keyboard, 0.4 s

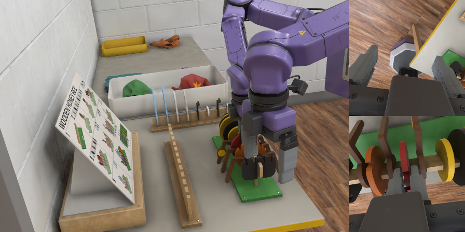R 166 566 1009, 2 100 1, -13 0 99, 15. L 142 401 606, 0 100 0, -43 0 90, 94. Base. Camera 688, -4 42 90, 100 10 0

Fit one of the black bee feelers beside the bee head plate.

R> r26 w3
